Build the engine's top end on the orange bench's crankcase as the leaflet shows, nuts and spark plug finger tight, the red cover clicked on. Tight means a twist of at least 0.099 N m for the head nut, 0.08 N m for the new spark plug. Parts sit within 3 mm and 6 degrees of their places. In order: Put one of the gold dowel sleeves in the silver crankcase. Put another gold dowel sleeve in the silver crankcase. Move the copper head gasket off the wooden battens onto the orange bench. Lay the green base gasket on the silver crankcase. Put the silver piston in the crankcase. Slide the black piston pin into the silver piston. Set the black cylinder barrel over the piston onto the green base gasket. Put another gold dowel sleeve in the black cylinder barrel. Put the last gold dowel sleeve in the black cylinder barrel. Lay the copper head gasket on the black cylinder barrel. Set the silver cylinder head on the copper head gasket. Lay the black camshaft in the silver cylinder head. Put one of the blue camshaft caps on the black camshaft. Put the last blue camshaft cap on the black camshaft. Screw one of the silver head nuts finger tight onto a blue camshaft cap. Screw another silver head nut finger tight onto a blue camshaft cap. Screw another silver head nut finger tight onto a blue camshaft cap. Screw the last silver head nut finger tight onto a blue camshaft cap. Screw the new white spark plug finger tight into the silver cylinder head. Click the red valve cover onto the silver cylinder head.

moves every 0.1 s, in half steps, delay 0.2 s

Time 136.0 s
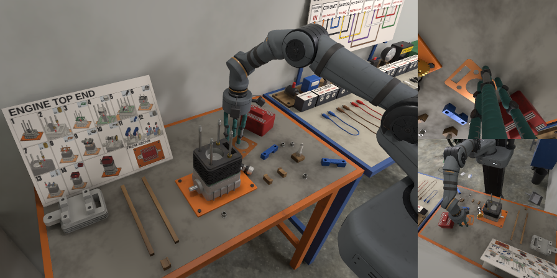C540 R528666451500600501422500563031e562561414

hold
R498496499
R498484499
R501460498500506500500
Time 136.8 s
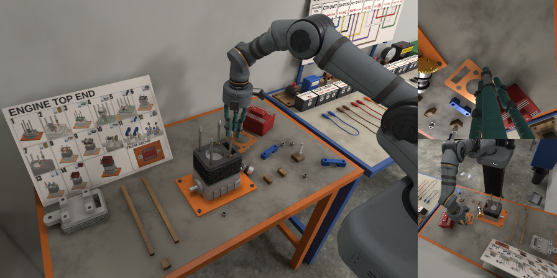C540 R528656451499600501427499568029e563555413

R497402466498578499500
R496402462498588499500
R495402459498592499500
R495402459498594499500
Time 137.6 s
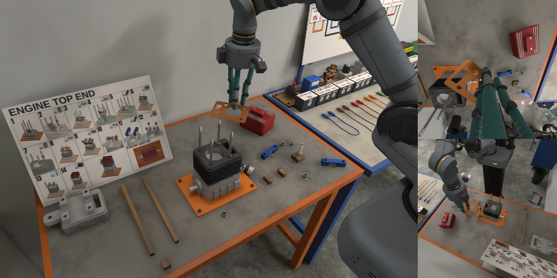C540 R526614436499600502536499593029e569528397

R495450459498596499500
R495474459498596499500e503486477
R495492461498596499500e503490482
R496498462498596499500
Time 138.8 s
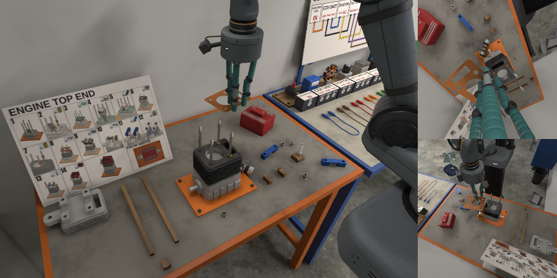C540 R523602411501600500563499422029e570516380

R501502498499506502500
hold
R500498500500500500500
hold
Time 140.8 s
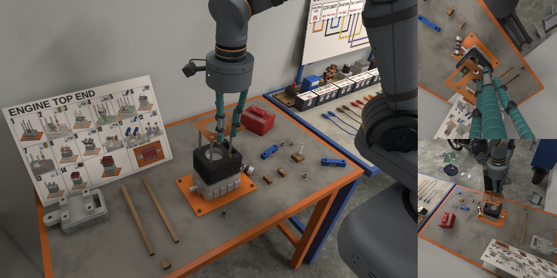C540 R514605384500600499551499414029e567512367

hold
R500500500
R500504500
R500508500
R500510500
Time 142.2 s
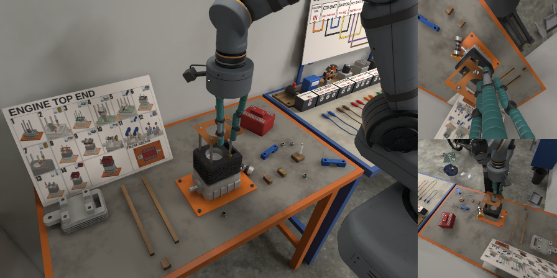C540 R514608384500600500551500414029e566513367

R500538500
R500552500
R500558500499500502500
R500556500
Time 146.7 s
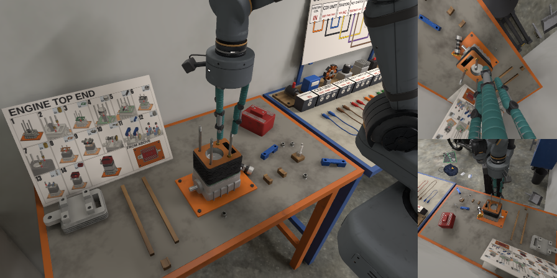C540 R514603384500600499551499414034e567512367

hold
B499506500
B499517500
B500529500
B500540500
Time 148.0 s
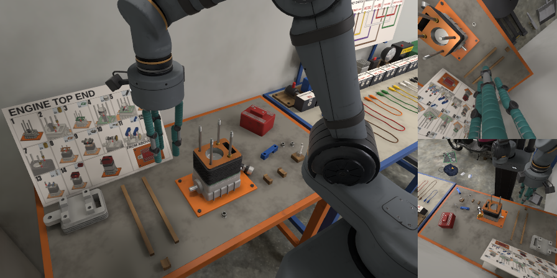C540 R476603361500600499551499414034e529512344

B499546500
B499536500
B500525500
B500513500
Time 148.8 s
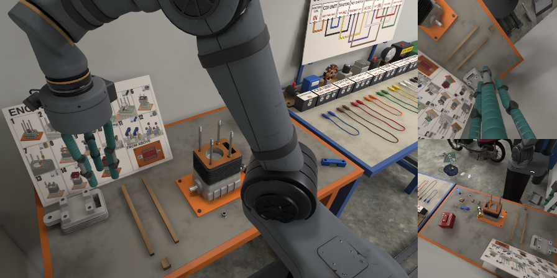C540 R449603345500600499551499414034e503512328

hold
hold
hold
R493512506500496500540
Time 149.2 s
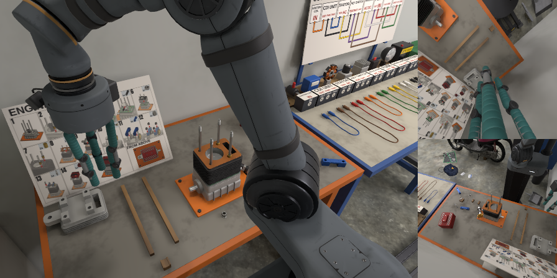C540 R450603345500600499551499414034e503512329

R482528512500492500540
R469550524500486500540
R459566531500482500540
R453576535502480501540
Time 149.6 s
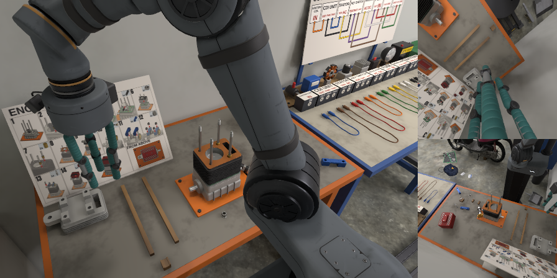C540 R448606346500600499554499416041e501514330

R450580538501478503540
R447582539501476503540
R447582539501476503540
R447582539501476503537
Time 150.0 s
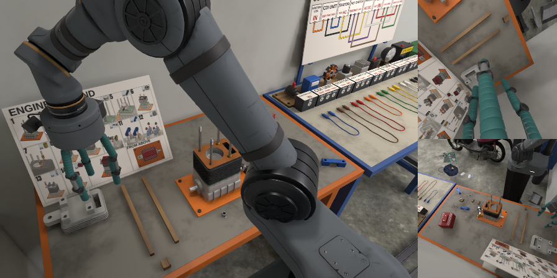C540 R439621354501600499566499425076e488523335

R449580540503476503500
R452578539503478503500
R454572533503480503500
R463556526501484503500
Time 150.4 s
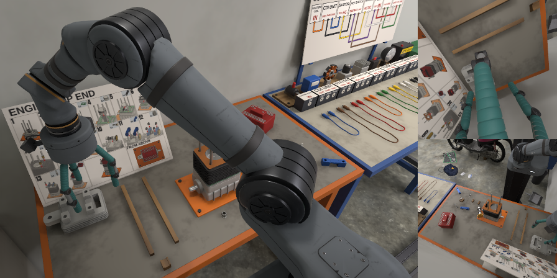C540 R428639362501600499578498437111e474538342

R475536518501490503500
R489516511
hold
R499498502501500503500
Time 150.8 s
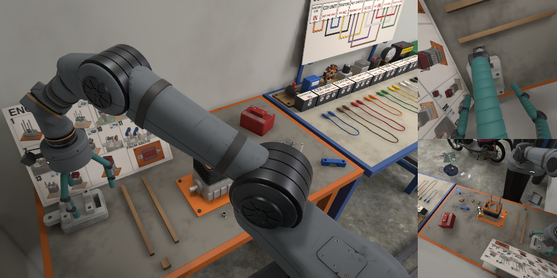C540 R421651367501600499584498446122e467551345

hold
R498502499
R498506499
R500512500
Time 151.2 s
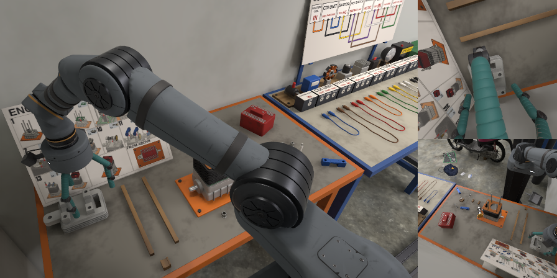C540 R420652368500600500585500447122e467551345

R500522500
R500532500
R498536499
R498538499502498501500
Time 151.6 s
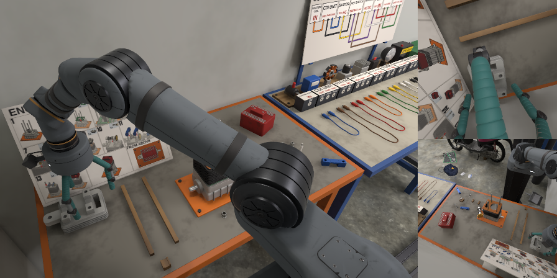C540 R420654368500600500585500447122e466553345

R500538500
R502534501
R499524502
R500516500
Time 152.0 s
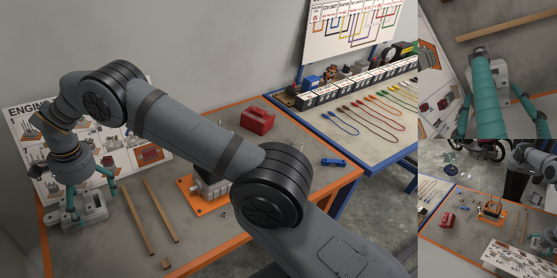C540 R420663368500600501585500448122e465558346

R500508500
hold
hold
hold
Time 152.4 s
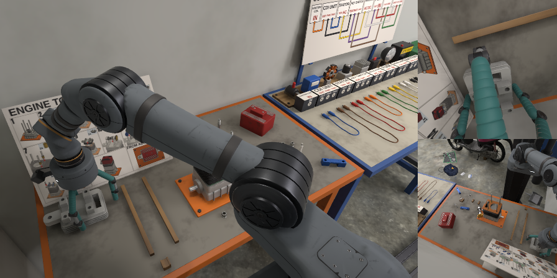C540 R420666368500600501585501448122e464560346

R500500500500500500460
R500500500500500500460
R500500500500500500460
R500500500500500500460
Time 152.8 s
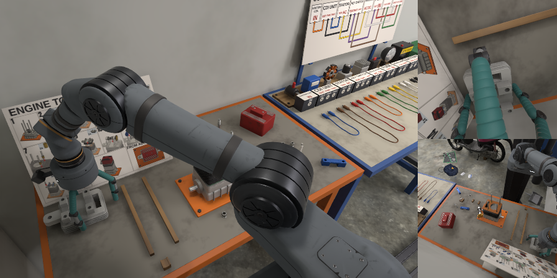C540 R420667368500600501585501448118e464560346

R500500500500500500460
R500500500500500500490
R500500500500500500490
R500500500500500500490
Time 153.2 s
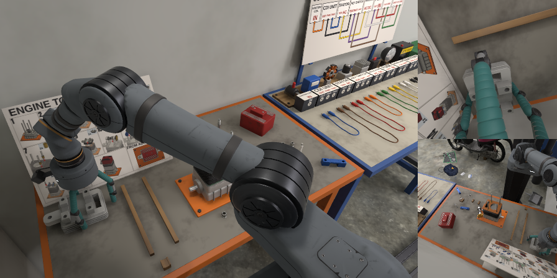C540 R420666368500600501585501448108e464560346

hold
hold
R500492500
R500480500
R500452500
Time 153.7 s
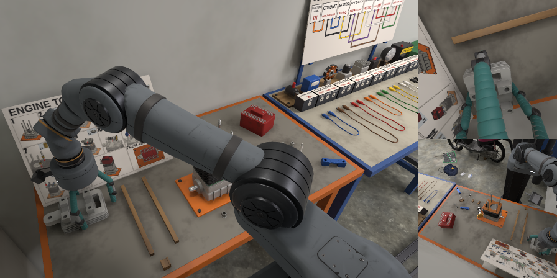C540 R420666368500600501585501448107e464560346

R502426501
R517406501
R534404501
R557412504
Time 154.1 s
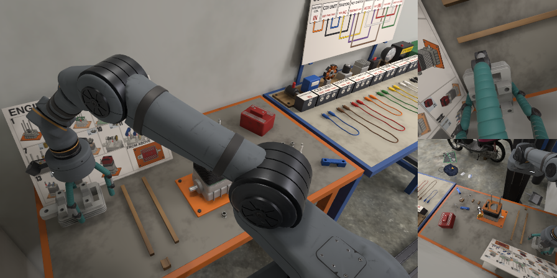C540 R421657368500600501585500448107e465554345

R578422504
R589428504497498501500
R589428504
R589430504
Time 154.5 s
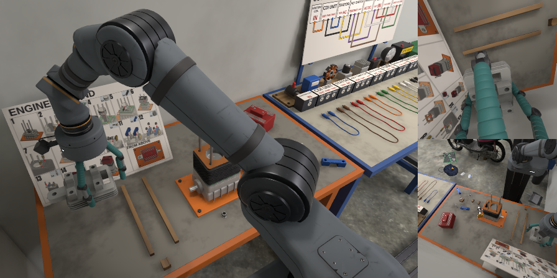C540 R434639369500600502586501448107e477537345

R590430502e590446498
R592430503e591450494
R592430503497500501500e590452492
R592430503497498501500
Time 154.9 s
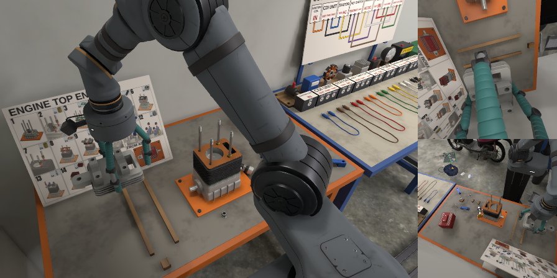C540 R453625370500600501586501449107e495523344

R590430502
R589432504
R589436504
R589448504498500499500
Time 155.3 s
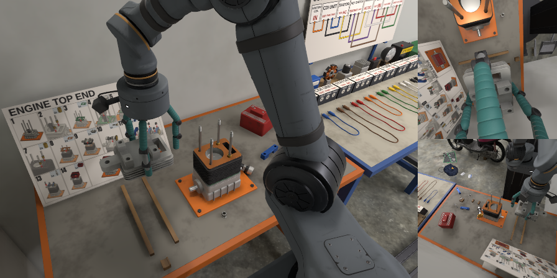C540 R472611370499600501587501450107e515513341

R585462503
R568480502
R545494501
R520498499
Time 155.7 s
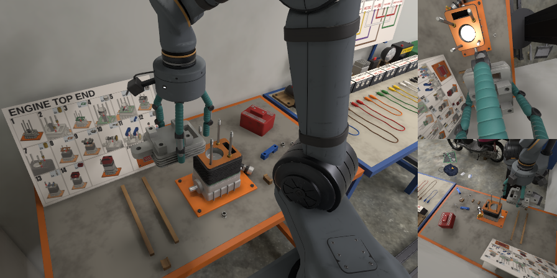C540 R491602371500600501587501451107e532508336

R504496500499498502500
hold
hold
R508494508
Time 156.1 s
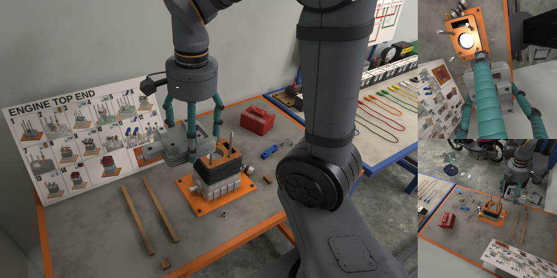C540 R495603371500600501587500451107e536507334

R516496519
R527496535
R537494548498500504500
R544494555
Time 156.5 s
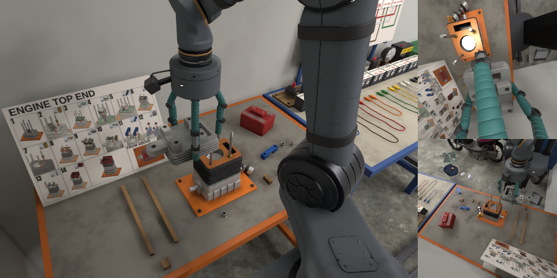C540 R497603374500600501587500451107e537507335

R547496558
R547496558
R546496556
R540498549
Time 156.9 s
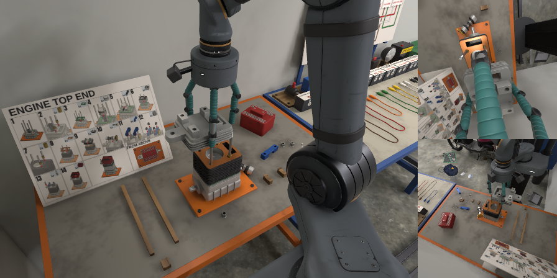C540 R507603386499600500587501452107e540509341

R533502542
R520502525
R511502511
R503498503
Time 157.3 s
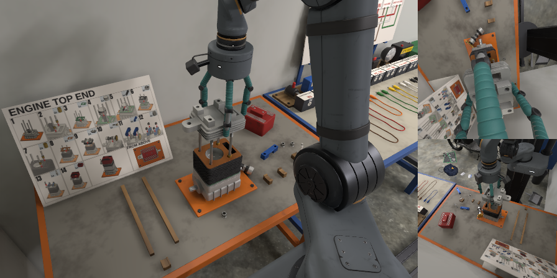C540 R515604396499600500587501451107e542510347

hold
hold
R499496497500498500500
R500500496
R500502496
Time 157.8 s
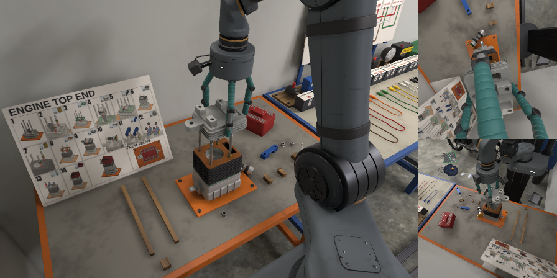C540 R516605397499600500587501451107e542511348

R499504497
R501504498
R501504498
R501502498
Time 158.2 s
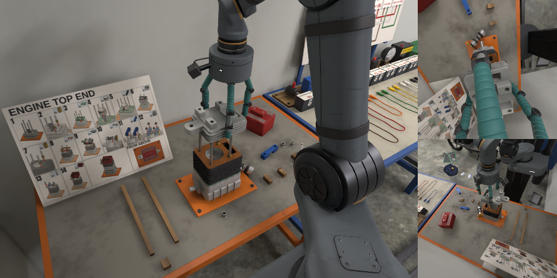C540 R516607397500600501588500452107e542511348

hold
hold
hold
hold
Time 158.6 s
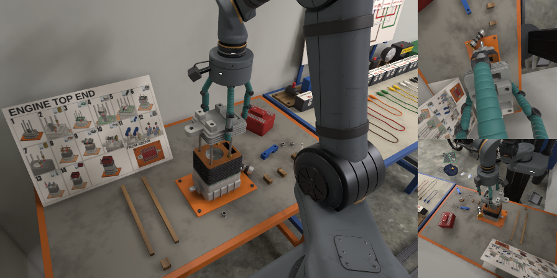C540 R516609397500600501588500452107e542511349

R499506497
R499520497
R500540500
R498554499
R498558499
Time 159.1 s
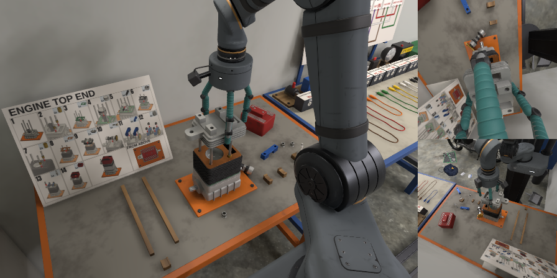C540 R516611397500600501588500452107e541512350

R498548499
R499532497500500500500
R499516497
R499504497
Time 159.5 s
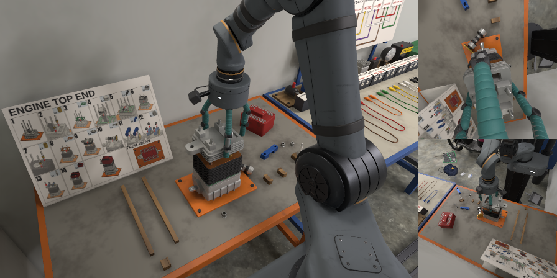C540 R516624397500600501588500452107e538515355

hold
hold
hold
R499496497498498504500
R499500497498498506500
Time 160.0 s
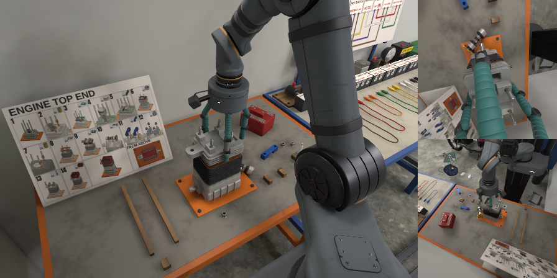C540 R516627397501600501588500452107e537516356

R499504497
R499504497
R499504497
R499502497
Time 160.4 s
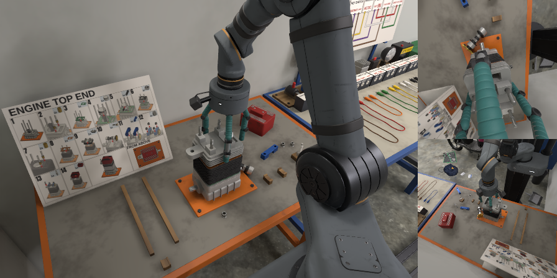C540 R516628397499600500588501452107e538516357

R499500497
hold
R500494500
R501494498
hold
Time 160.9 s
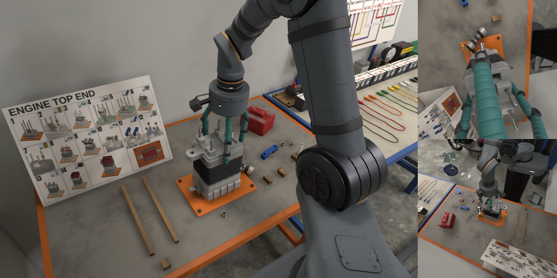C540 R516630397499600500588501452107e537517358

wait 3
R499500497500500500514
R499500497500500500512
hold
R501500498499500502500
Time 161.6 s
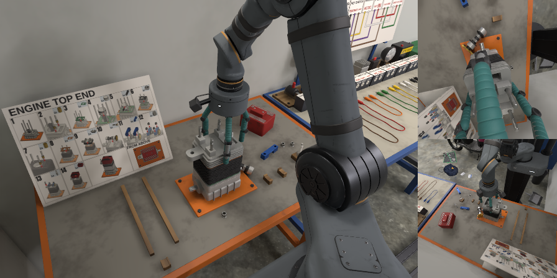C540 R516630397499600500588501452108e537517358

hold
hold
R500500500
hold
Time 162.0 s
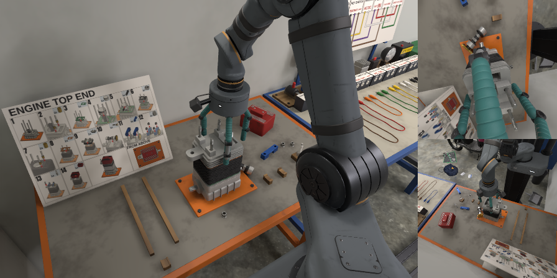C540 R516630397499600500588501452119e537517358

hold
R500492500500500500503
R501478503
R501454503
R501432503
R501412503501494498500
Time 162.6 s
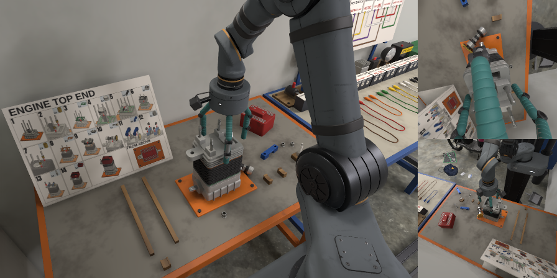C540 R516627397499600500588501452123e538516357

R502406505500482500500
R508422512501460503500
R518446520501438503500
R521470528503416503500
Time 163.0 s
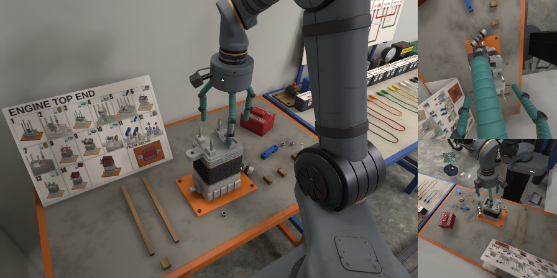C540 R516610397498600501591502458123e542511349

R521488533507404505500
R522498531509400504500
R524500531509400504500
R524500531512400503500
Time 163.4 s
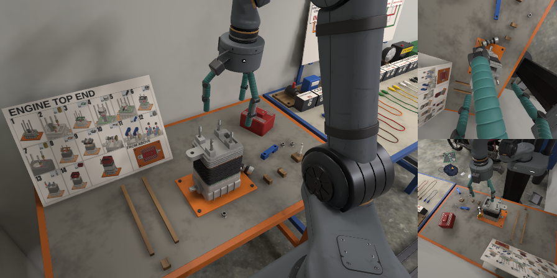C540 R520602403495600502599505514123e547511350

R523504533512400503500
R524514531514400502500
R524530531514402502500
R522556531516404502500
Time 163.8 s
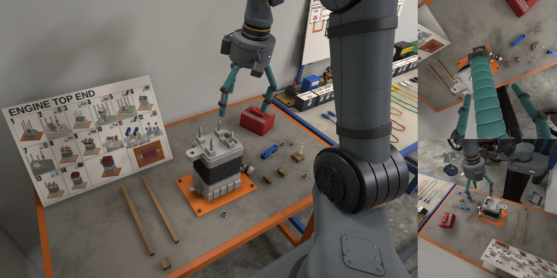C540 R525602410490599505562503579123e552513353

R522580531517404501500
R523596529517408501500
R521602528517416501500
R515604521515438500500
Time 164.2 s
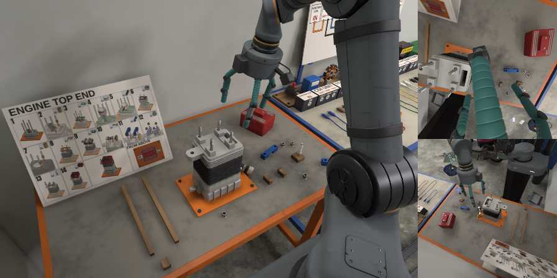C540 R530614416485599507493492599123e556518359

R510606513511460500500e508552538
R505604504506482500500e502554538
R502596501e498552532
R500572500
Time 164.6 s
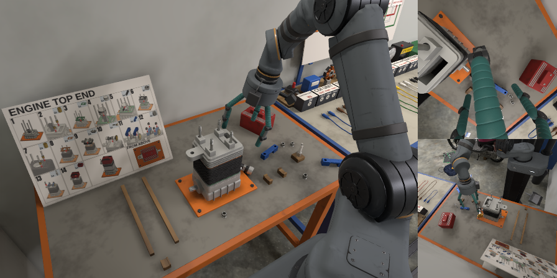C540 R534636421482598508447484583123e559528370

R500548500
R500522500
R501508498
hold
